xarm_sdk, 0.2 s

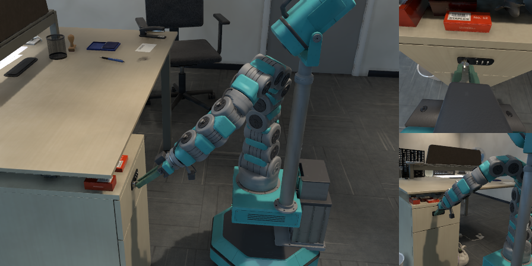R 460 325 601, 77 3 -64, 0 -100 -5, 15. Camera 175 1465 1450, 7 -87 -49, -100 -9 2
arm.set_servo_cartesian([459.6, 325.5, 601.0, -175.3, -49.8, -3.7])
arm.set_gripper_position(154)

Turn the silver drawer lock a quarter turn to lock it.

arm.set_servo_cartesian([459.1, 326.8, 601.0, -174.9, -49.7, -3.9])
